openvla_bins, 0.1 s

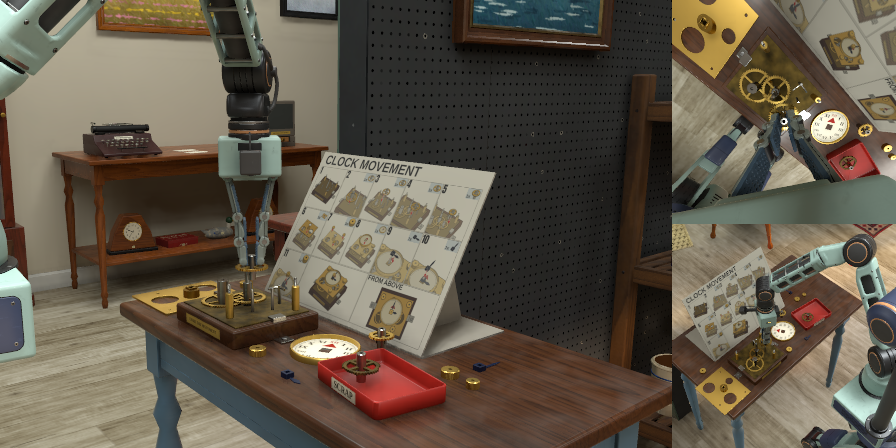R -134 44 1138, 0 98 19, 99 -3 14, 12. Base. Camera 395, 1 -98 -19

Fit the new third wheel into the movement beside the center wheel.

128 130 128 128 128 128 17 128 128 128
